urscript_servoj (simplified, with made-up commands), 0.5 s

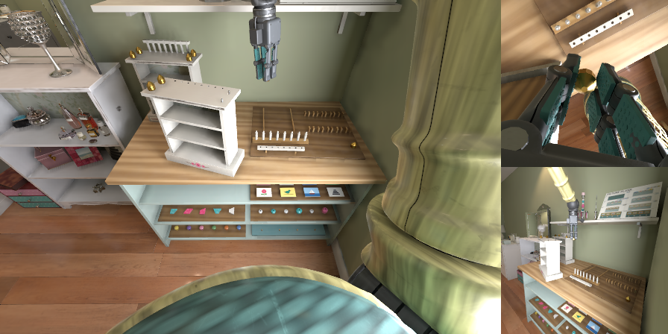R joints 157 6 -8 95 -7 -65 64, 727 -367 344, -7 -6 -100, -94 -33 8, 21. Torso joints 516. Base. Camera 123 -34 615, 63 -28 -73, -42 -91 0
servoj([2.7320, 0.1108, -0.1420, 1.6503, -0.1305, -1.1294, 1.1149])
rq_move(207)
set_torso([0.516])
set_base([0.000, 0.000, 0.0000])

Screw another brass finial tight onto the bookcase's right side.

servoj([2.8038, 0.0985, 0.0448, 1.7241, -0.1295, -1.0941, 0.9735])
rq_move(218)
set_base([0.000, 0.000, -0.0001])
